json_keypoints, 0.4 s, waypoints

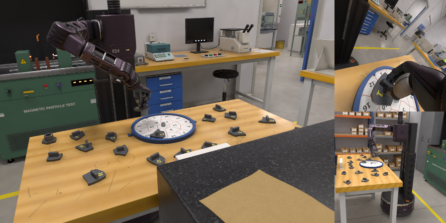R 361 15 109, 0 1 -100, -46 89 1, 6, tips 13 30 104, 20 48 105, 6 48 105, -9 35 47, -18 35 43. Base. Camera 1412 -298 497, -86 36 -36, 40 92 -3
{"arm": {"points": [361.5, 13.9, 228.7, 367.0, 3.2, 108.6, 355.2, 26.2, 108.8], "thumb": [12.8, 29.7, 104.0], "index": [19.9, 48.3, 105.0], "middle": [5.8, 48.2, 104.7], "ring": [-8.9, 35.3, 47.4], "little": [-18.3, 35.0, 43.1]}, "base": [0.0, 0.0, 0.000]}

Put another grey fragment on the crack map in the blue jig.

{"arm": {"points": [337.6, 59.7, 204.7, 338.6, 49.6, 84.7, 333.6, 69.0, 84.7], "thumb": [13.7, 39.7, 100.8], "index": [19.0, 43.5, 103.3], "middle": [5.3, 43.1, 102.5], "ring": [-8.6, 35.1, 47.5], "little": [-18.0, 35.0, 43.2]}, "base": [0.2, 0.0, 0.000]}
